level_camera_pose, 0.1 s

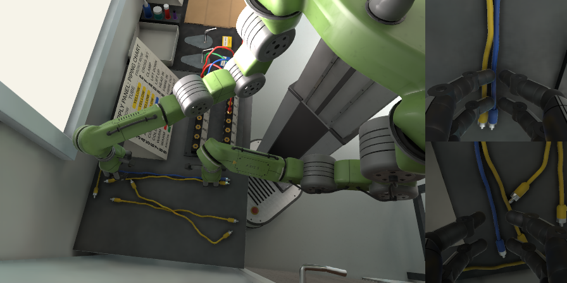R -299 909 272, 5 100 -2, -27 0 -96, 22, tips 18 -19 146, 18 19 147, -18 19 146, -18 -19 146. L 21 952 254, 0 100 -1, 4 1 100, 3, tips 18 10 147, 18 -9 146, -18 -9 146, -18 10 146. Base. Camera 1776, 3 92 39, 100 -3 0
R425727318505600498473500404022t500500500i500500500m500500500r500500500 L505738313500600499504501600003t500500500i500500500m500500500r500500500 B500500500

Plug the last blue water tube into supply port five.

L505740313500600499503501600005t500502500i500498500m500498500r500502500
